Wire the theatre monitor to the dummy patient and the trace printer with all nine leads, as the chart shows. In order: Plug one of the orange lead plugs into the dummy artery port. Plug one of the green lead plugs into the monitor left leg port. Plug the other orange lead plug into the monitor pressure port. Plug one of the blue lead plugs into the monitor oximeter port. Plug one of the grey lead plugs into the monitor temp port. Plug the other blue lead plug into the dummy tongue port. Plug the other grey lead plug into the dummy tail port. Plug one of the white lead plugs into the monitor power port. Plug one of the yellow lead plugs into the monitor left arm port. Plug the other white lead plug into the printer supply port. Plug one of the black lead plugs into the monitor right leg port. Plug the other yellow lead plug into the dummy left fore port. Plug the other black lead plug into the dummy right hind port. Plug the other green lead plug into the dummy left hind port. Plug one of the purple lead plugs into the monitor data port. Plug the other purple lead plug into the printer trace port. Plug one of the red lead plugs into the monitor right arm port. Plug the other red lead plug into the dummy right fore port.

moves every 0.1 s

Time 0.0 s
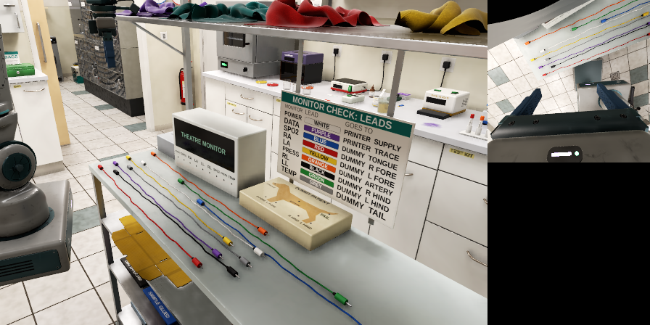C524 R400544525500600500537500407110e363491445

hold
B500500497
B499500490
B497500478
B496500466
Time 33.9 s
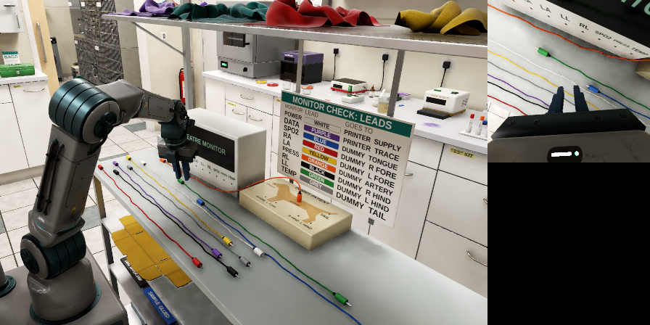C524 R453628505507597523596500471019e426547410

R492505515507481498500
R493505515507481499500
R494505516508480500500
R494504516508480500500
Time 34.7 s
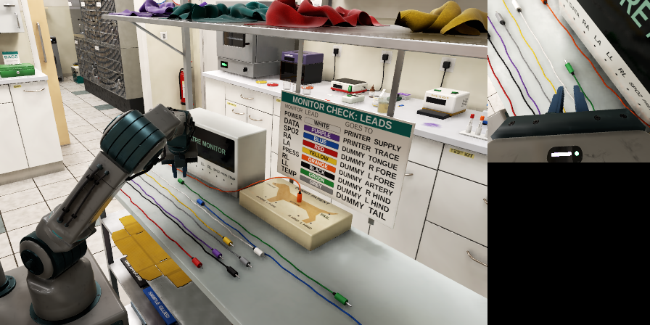C524 R448632518489590542597500525019e448561407

R496505518507481502500
R496505518507481503500
R498505518507481503500
R498506518507481503500e533539514
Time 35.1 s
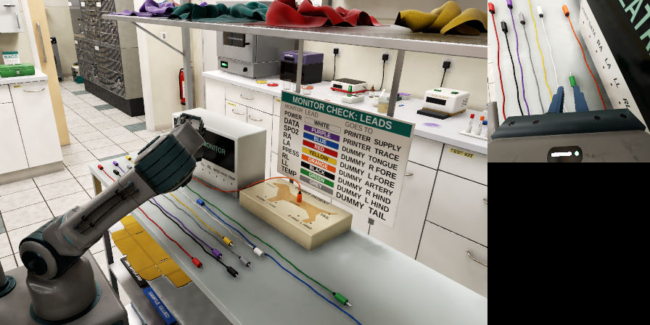C524 R447634525474585545587500550019e461574410

R498508517505483503500
R498510515504486503500
R499507509503492502500
hold
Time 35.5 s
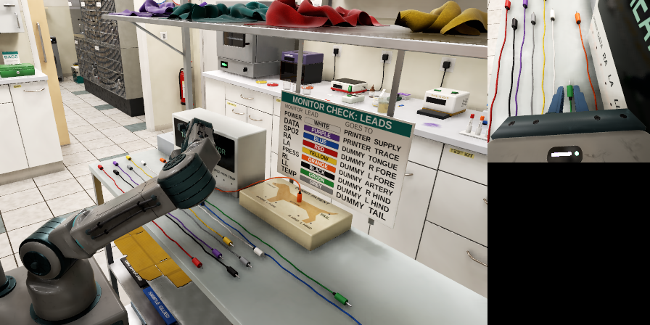C524 R446637531464582545577500563019e470586416

hold
R500500500
hold
R500501501
R500503501500501500500
R500505501
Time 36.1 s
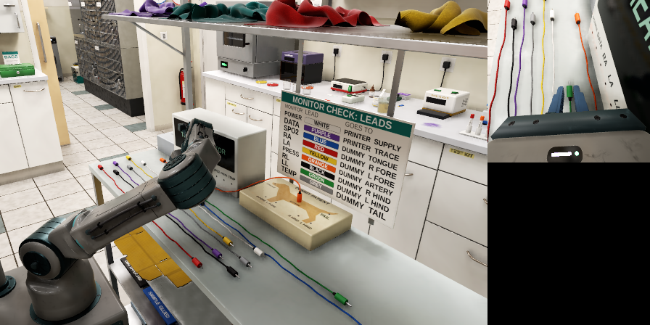C524 R446637531464582545578500563019e470586416

R500506501499502500500
R499506502499502500500
R499505502500502500500
R500505501
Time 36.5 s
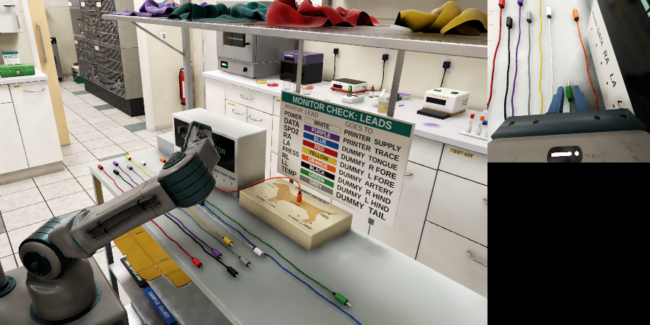C524 R446640532465582545579500561019e470586417

R501506500
R500507500
R500506500
R500506500
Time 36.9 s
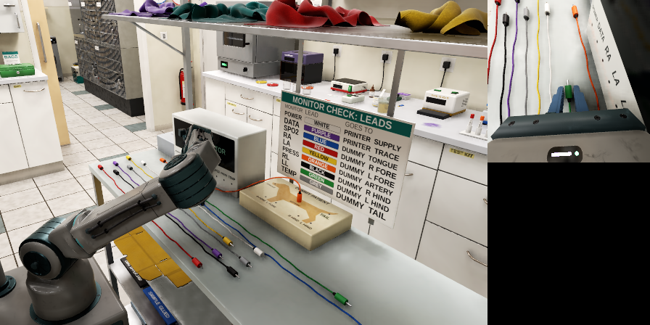C524 R446642532465582546579500561019e470586417

R500506500
R500506500
R500506499
R500500500
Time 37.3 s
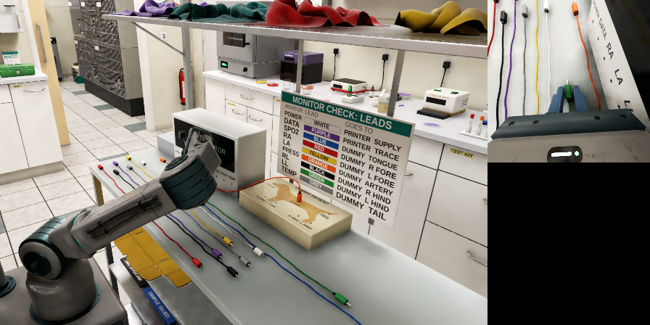C524 R446644532465582546579500561019e471587417

hold
hold
hold
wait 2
R500500499500500500481
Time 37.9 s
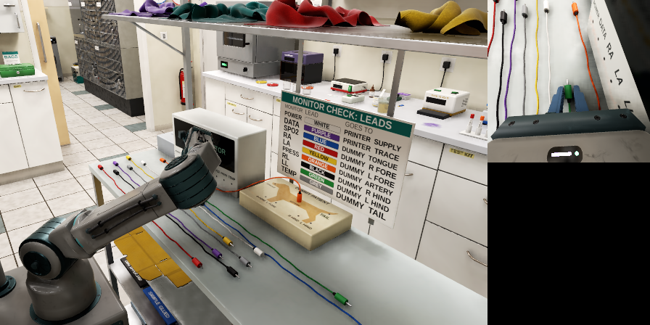C524 R446644532465582546579500561019e471587417

hold
hold
hold
hold
R500497500500504500500
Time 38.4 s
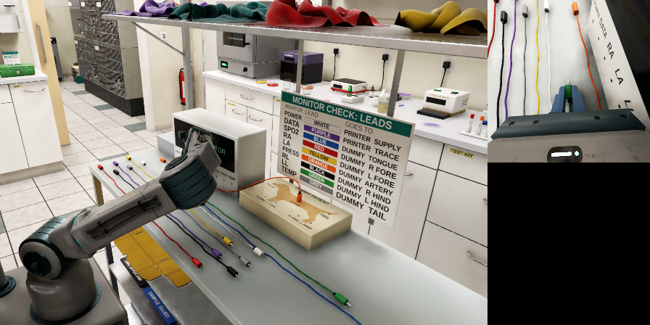C524 R446644531465582546580500561012e471587417

R500492500500510500500
R500491499500516500500
R500494499500519500500
R502497499500520500500
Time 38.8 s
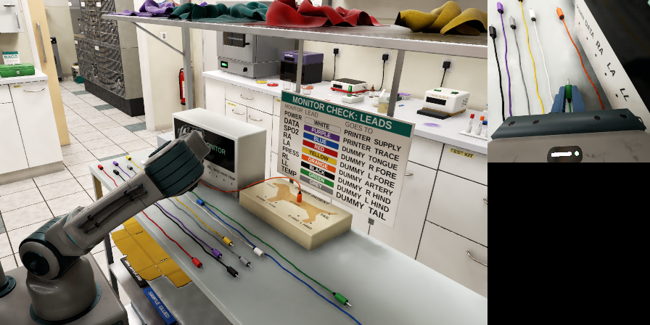C524 R446641531476582552591500541012e465578414

R503498499500519500500
R504498499500519500500
R505499499500519500500
R507499500500520500500
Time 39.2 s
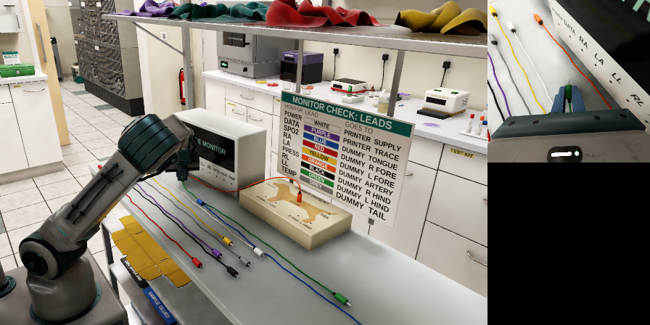C524 R448641531491582557599500516012e453565414

R510499499500520500500
R513497499500520500500
R514495498500519499500
R514493498500519499500e465478511
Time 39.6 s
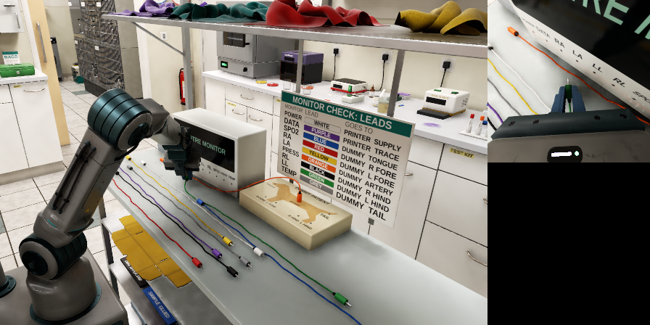C524 R453639530506582557599500489012e439554418

R511493497500519500500
R509493496500520500500
R506493496499520500500
R504494497499519499500
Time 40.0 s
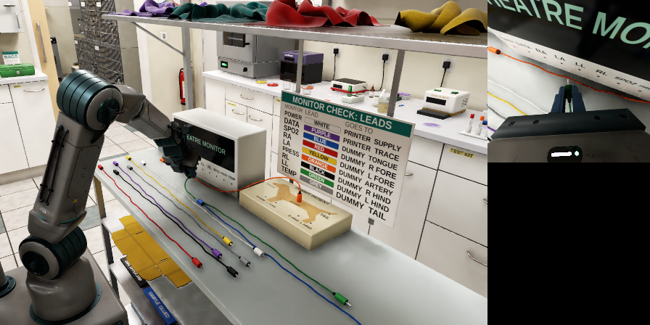C524 R456637529521582553592500462012e423546424

R504495497500519500500
R502495498500520500500
R501495498500520500500
R502497500500519499500
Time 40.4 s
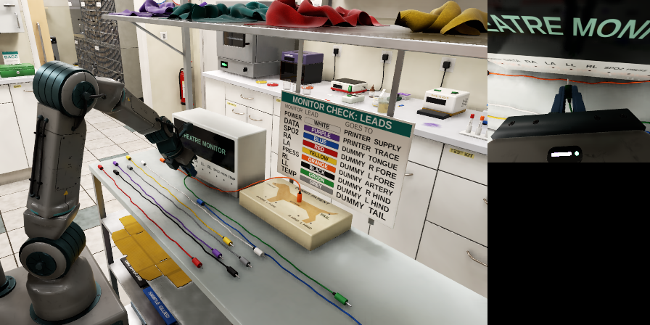C524 R457635528535582545579500438012e409542431

R505500501500517499500
R505501503501512499500
R503500502501506500500
R501500500500502500500
